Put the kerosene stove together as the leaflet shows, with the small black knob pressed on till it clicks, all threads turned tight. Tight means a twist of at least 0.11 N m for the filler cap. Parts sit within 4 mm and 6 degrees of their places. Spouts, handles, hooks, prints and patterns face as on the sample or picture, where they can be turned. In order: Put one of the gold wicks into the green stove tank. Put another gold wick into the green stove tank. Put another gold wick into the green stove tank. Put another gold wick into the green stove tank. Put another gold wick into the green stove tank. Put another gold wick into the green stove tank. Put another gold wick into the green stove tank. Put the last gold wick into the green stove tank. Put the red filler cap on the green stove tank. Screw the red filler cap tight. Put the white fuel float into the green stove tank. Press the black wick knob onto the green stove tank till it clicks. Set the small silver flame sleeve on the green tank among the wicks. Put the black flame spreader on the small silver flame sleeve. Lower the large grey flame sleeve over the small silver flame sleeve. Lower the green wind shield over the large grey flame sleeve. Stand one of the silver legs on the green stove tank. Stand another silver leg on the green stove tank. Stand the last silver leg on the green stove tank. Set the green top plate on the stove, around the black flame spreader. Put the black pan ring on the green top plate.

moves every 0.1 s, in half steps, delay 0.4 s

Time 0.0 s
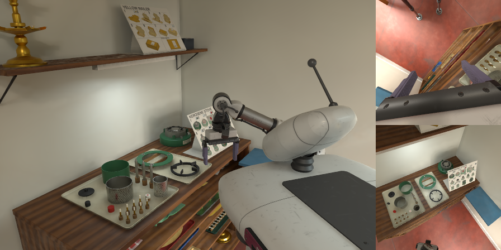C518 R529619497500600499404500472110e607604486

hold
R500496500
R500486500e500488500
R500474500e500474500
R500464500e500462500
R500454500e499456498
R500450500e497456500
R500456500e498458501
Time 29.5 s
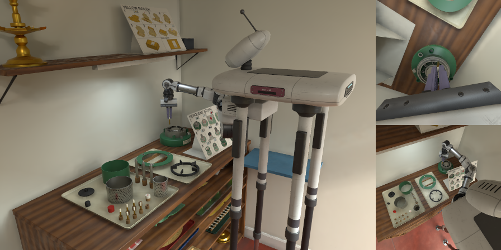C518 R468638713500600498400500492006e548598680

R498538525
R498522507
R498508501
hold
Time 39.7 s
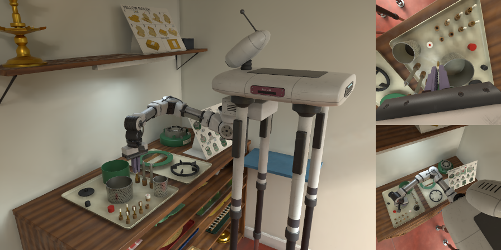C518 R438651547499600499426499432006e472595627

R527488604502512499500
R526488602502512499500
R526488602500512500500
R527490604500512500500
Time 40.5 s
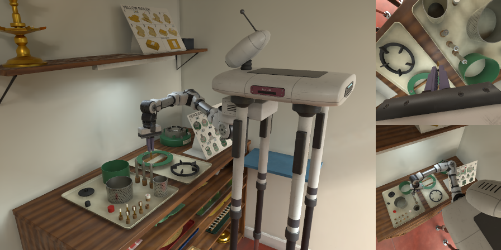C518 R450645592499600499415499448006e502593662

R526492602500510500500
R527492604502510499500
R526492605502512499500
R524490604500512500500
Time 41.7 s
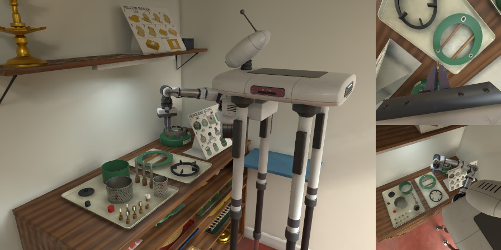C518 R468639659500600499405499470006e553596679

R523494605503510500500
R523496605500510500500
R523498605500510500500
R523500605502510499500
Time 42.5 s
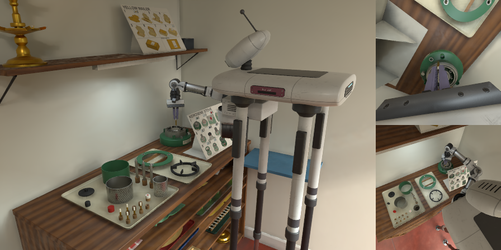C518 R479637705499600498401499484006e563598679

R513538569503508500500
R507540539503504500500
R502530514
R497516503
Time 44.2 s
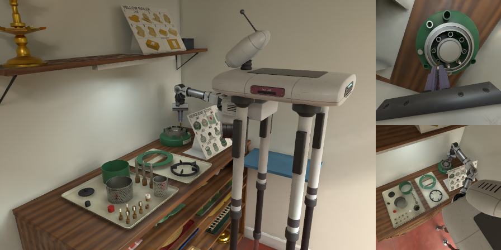C518 R485652735499600498400499495006e556605681

R500536500
R500540500
R500534500
R500522500
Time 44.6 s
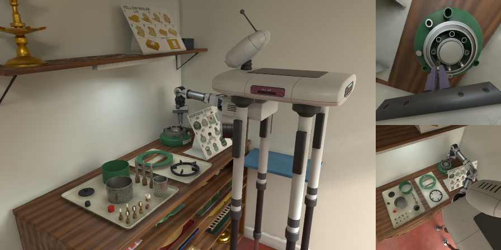C518 R485657735499600498400499495006e556608681

hold
R499506498
R499502498
hold
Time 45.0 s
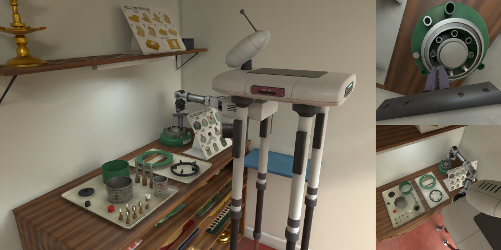C518 R485663735499600498400499495006e557611681

hold
R500502500500500500514
hold
hold
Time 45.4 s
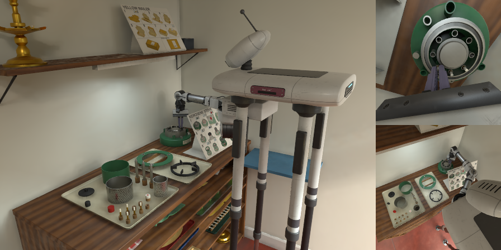C518 R485663735499600498400499495006e557611681

hold
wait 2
R499486498
R499464496500498500500
R496450480500494500500
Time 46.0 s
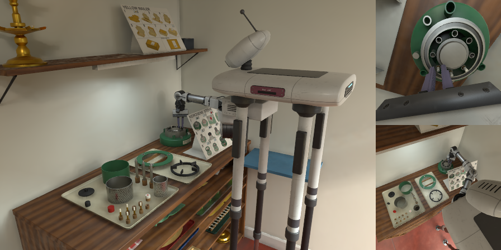C518 R485663735499600498400499495020e557611681

R490450453500490500500
R485462425500484500500
R481474405500482500500
R479486394500482500500
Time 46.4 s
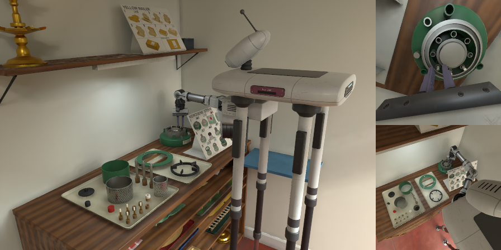C518 R485660734499600498400499494020e557609681

R479492391500482500500
R480496390497482500500
R483500390497484500500
R483502390500484500500
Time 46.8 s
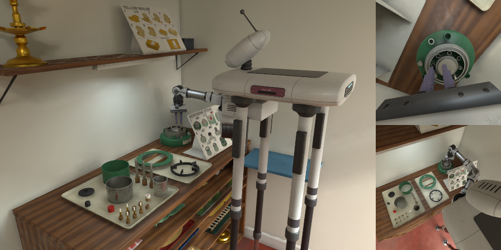C518 R482651720499600499401499484020e562605680

R483502390500484500500
R485504388497484500500
R486504390497484500500
R486504390500484500500
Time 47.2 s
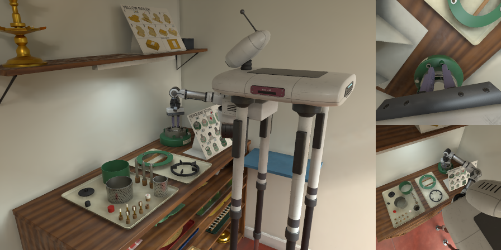C518 R478650696499600499404499471020e565604680

R487504389500486500500e469502504
R489504390498486501500
R490504392497484500500
R492504390499484498500
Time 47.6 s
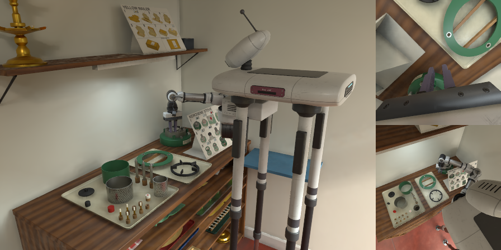C518 R474651672499600499409499460020e563603680

R490506389500486500500
R490506389500486500500
R490504392499486498500
R489504390497486500500
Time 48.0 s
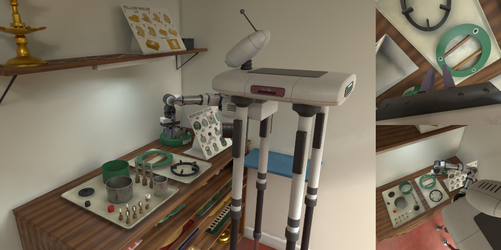C518 R471651648499600499414499449020e555602680

R489506390498486501500
R490506389500488500500
R489504390500488500500
R487506391498486501500
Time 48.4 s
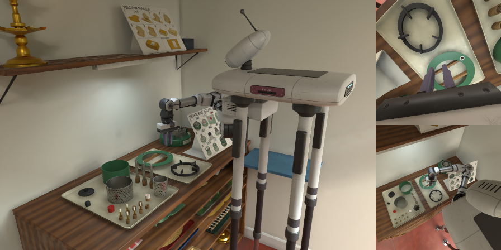C518 R469652624500600500420500440020e539600679

R487506391498486501500
R484504391500488500500
R482504391500488500500
R482506391499488498500
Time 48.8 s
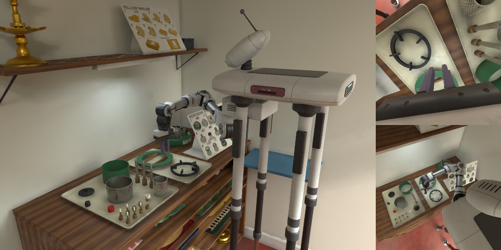C518 R466654600500600500426500433020e519597673

R480506392497490500500
R477506392498490501500
R474506392498490501500
R473508393500490500500
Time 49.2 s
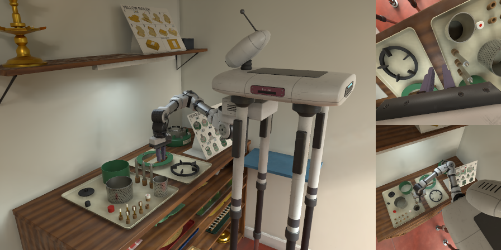C518 R462655577500600500433500426020e497594659

R471510395500490500500
R468512397500490500500
R467516399498490501500
R467524401498490501500
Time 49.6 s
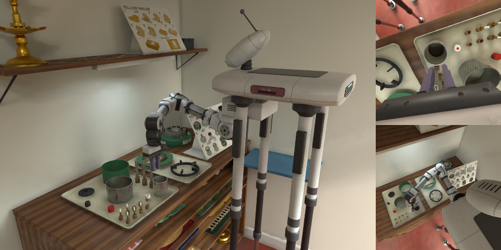C518 R457656553500600499439500421020e480594640

R466532407498492501500
R471544427500494500500
R481554458501494502500
R491554484498496501500
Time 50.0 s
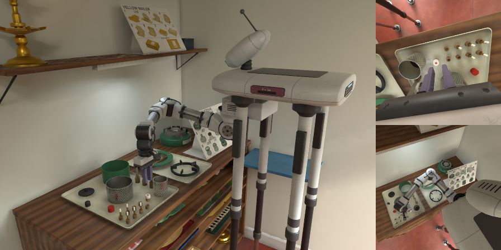C518 R450659530501600500445500417020e468596618

R496548498
R498534501
R500516500
hold
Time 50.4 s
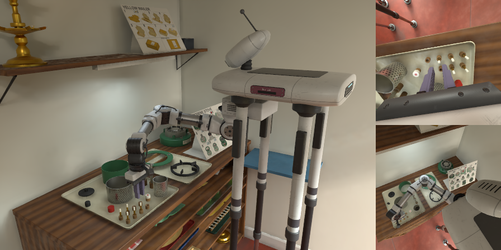C518 R444668515501600501449501414020e464602601

hold
hold
hold
R503500500
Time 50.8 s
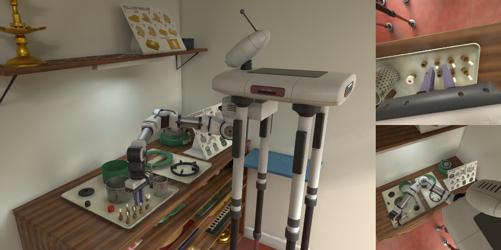C518 R444676514501600500450500413020e463606601

R506502500
R504502502
hold
hold
hold
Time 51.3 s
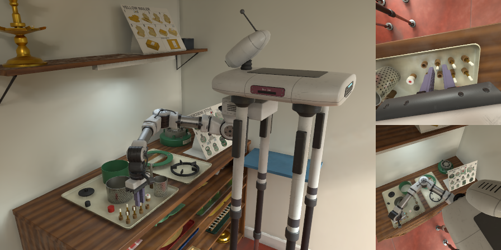C518 R444676514501600500450500413020e463606601

R500500500500500500480
hold
hold
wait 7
R500488500
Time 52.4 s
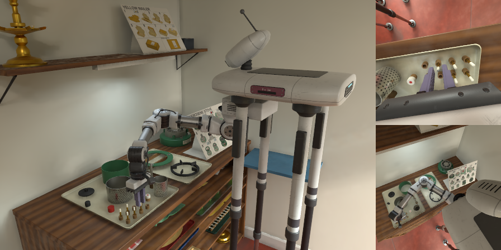C518 R445676515501600500450500414020e463606602

R500464500
R503444513500504500500
R508436533500510500500
R515438559502512499500
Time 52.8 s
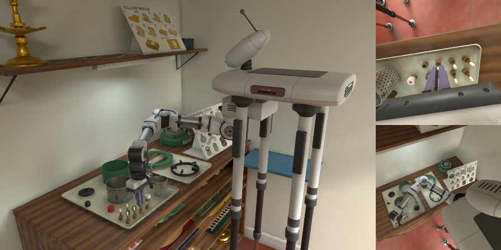C518 R445676515501600500450500414006e463606602

R520444581502514499500
R521454593500514500500
R522462601500512500500
R522468603502512499500
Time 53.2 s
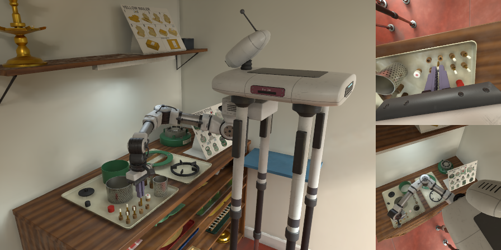C518 R446665518501600499447500415006e465600605

R520472605502514499500
R520474605502514499500
R519476606502512499500
R517480607500512500500
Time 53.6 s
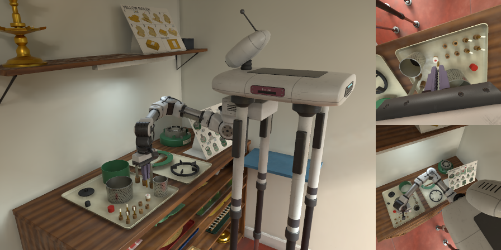C518 R450655537500600499439499421006e471593624

R516482609500512500500
R514484607502512499500
R511484607502512499500
R510486608500514500500
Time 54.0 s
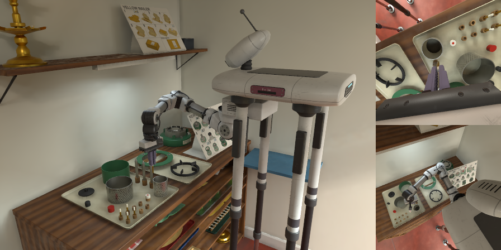C518 R455649560500600500431500427006e484590644

R508488610500514500500
R506488609502512499500
R506490609502512499500
R506492609500514500500
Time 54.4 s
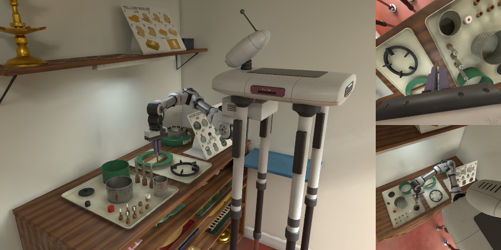C518 R458645583500600500425500434006e502591662

R503492609500514500500
R503492609502512499500
R501492611502512499500
R500494609501514502500
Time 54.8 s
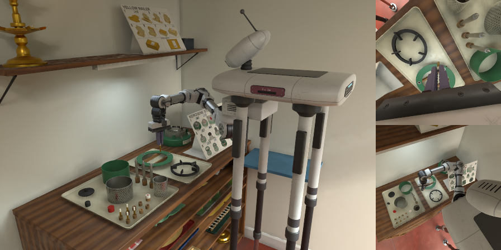C518 R460642607500600499419500441006e521593673

R500494609501514502500
R500494609502512499500e546492504
R498496610502512499500e544476499
R498494610501514502500e536482498
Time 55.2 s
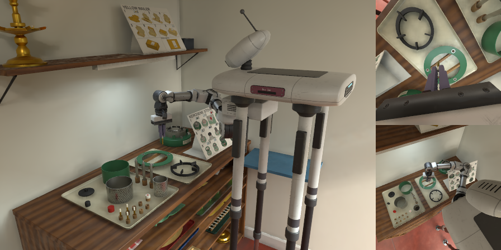C518 R461641631500600499414500450006e536596678

R501494611501514502500
R501496611500512500500
R500496609500512500500
R500494609503514500500
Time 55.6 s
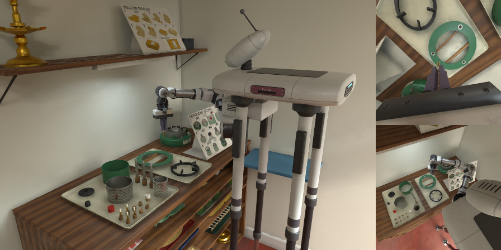C518 R462640655500600499409500458006e547595679

R503494609503514500500
R503496609502512499500
R503496609500512500500
R503500609501514502500
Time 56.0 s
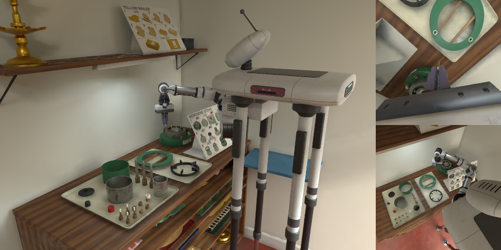C518 R462638679500600498405499467006e551596679

R503504609503514500500
R503512604503512500500
R501524595501512502500
R501534571501512502500
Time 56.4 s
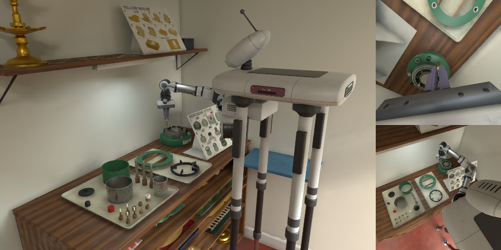C518 R463637703500600498403499477006e548596679

R500540540
R499532514502502499500
R498516501500502500500
hold
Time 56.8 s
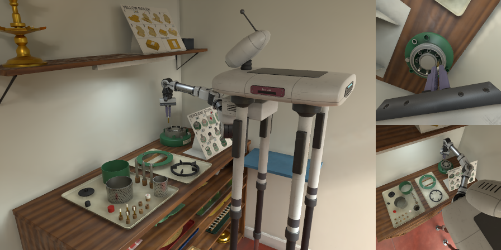C518 R465640725499600498401499487006e540598679

R499500498500500500500
hold
R497510500
R494528500
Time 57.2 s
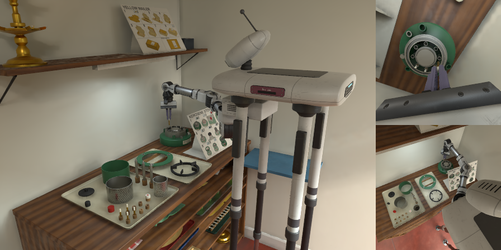C518 R465647731499600499400499491006e537601679

R493538498
R496536498
R500528500
R500524500
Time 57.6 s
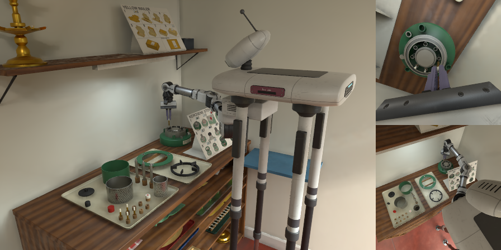C518 R465647730499600499400499491006e537602679

R500528500
R500534500
R500538500
R500538500
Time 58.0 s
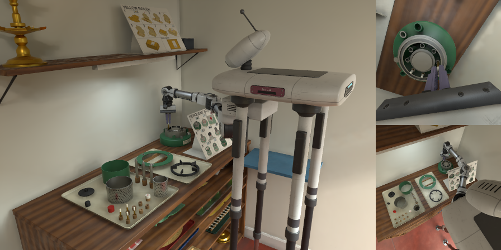C518 R464655730499600499400499491006e537605680

R500530500
R500518500
R500508500
R498504501
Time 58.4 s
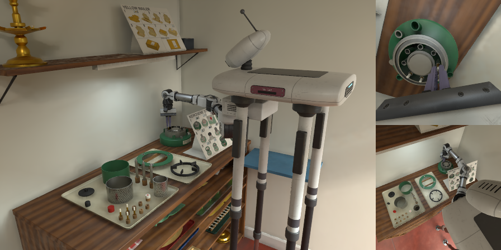C518 R464661730499600499400499491006e538608680

R498502501
R499500498
hold
hold
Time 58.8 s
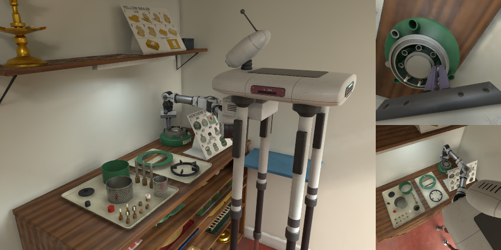C518 R464663730499600499400499491006e538610680

R500500500500500500514
hold
hold
hold
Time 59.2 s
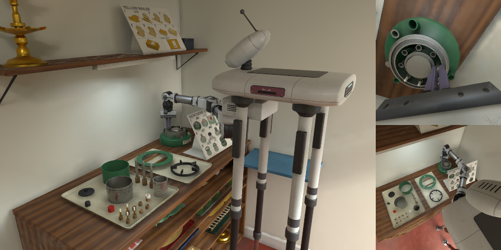C518 R464663730499600499400499491006e538610680

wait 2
R499488498
R500466497
R497452481500496500500
R493450453500492500500
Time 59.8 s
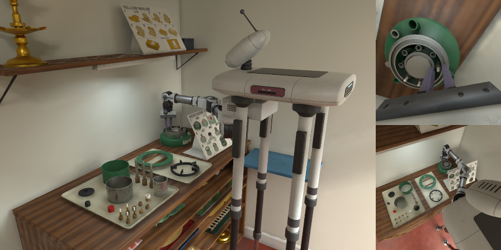C518 R464663730499600499400499491020e538609680

R489458424500490500500
R488472404499488498500
R486482396499488498500
R484488391500488500500
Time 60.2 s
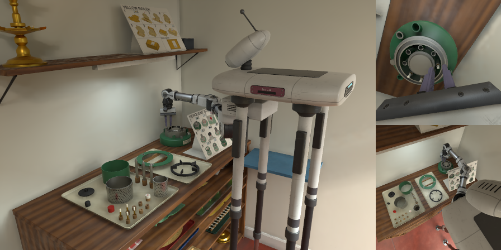C518 R464657729499600499401499489020e539606680

R484492391498488501500
R484496391497488500500
R484498391499488498500
R484498391500488500500
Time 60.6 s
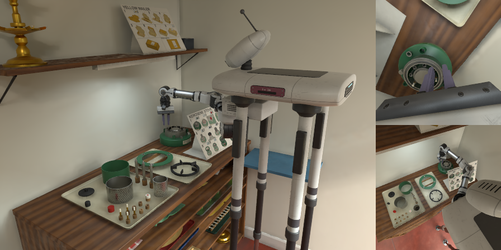C518 R461650710500600499402500481020e545602680

R484496391498488501500
R486496390497488500500
R486496390499488498500
R484496391500488500500
